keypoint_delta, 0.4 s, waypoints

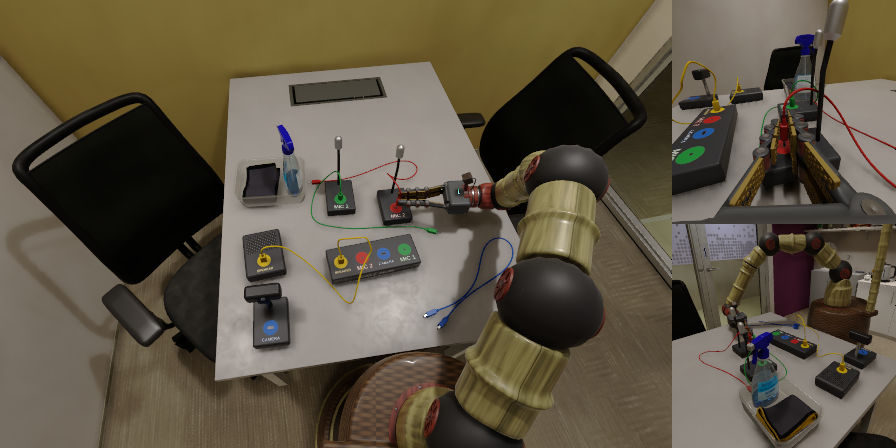R 204 775 564, -99 13 5, 5 1 100, 12. Base. Head 3 58. Camera 855, 0 85 52, 100 0 0

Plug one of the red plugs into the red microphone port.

R498507500501502512499502488 B501500500 E499500
